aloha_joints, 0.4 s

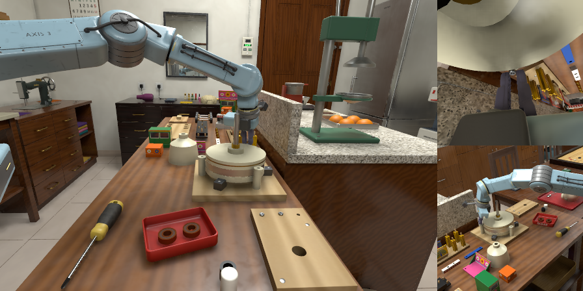R joints -8 74 -40 48 37 70 102, 803 -36 101, 24 14 -96, -50 87 0, 10. Torso joints 582. Base. Camera 323 -576 312, 53 79 -31, 84 -55 2
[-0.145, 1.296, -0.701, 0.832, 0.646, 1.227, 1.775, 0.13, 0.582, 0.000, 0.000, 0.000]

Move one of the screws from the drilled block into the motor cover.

[-0.144, 1.301, -0.699, 0.832, 0.650, 1.220, 1.775, 0.10, 0.582, 0.000, 0.000, 0.000]
